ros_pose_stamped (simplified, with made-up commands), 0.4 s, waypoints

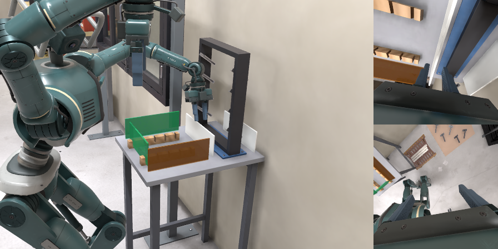R 313 -365 520, 0 0 -100, 0 -100 0, 110. L 527 314 129, 12 -28 -95, 92 39 0, 32. Base. Camera 371 -1213 765, 6 91 -40, 100 -5 4
right_pose: {position: {x: 0.3127, y: -0.3648, z: 0.5198}, orientation: {x: -1.000, y: 0.000, z: 0.000, w: 0.001}}
right_gripper: {position: 0.1100}
left_pose: {position: {x: 0.5267, y: 0.3137, z: 0.1289}, orientation: {x: 0.544, y: 0.825, z: -0.086, w: 0.128}}
left_gripper: {position: 0.0315}
base: {forward: 0.0000, left: 0.0000, turn_left: 0.000}

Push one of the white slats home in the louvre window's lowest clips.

right_pose: {position: {x: 0.3131, y: -0.3640, z: 0.5201}, orientation: {x: -1.000, y: 0.000, z: 0.000, w: 0.000}}
left_pose: {position: {x: 0.5258, y: 0.3141, z: 0.0830}, orientation: {x: 0.544, y: 0.825, z: -0.087, w: 0.128}}
base: {forward: -0.0007, left: 0.0003, turn_left: 0.001}
